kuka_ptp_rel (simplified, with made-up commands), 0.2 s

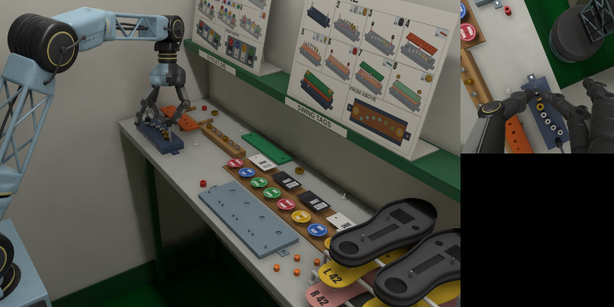R joints -15 29 11 76 -12 89 -125, 696 215 114, -17 -20 -96, -87 49 6, 13, tips 0 -20 176, 30 95 176, 0 17 178, -30 96 176. Torso joints 257. Base. Camera 68 -1015 783, 50 70 -51, 81 -58 -1

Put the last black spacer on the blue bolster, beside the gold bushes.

PTP_REL {A1 0.03, A2 0.46, A3 0.05, A4 1.43, A5 -0.12, A6 -1.84, A7 0.38}
GRIP(0.1)
